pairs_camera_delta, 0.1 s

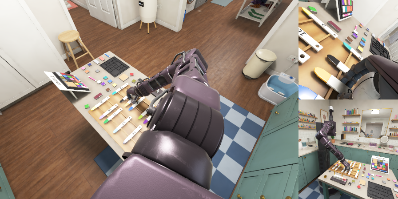R -107 -2 831, -5 58 81, -73 -58 36, 14, tips 13 25 105, 20 51 106, 5 52 106, -8 34 53, -18 33 48. Base. Head -64 56. Camera 706, 0 -56 -83

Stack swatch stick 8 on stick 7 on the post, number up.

position x=+5 y=-18 z=-17 rotation rx=-0.1 ry=+2.3 rz=+3.3 grip=-14 thumb thumb_x=+1 thumb_y=+10 thumb_z=-2 index index_x=-1 index_y=-7 index_z=-2 middle middle_x=+0 middle_y=-5 middle_z=-2 ring ring_x=+0 ring_y=+0 ring_z=-1 little little_x=+1 little_y=+0 little_z=-2 | base forward=+0 left=+0 turn_left=+0.0 | head pan=+0.1 tilt=+0.0
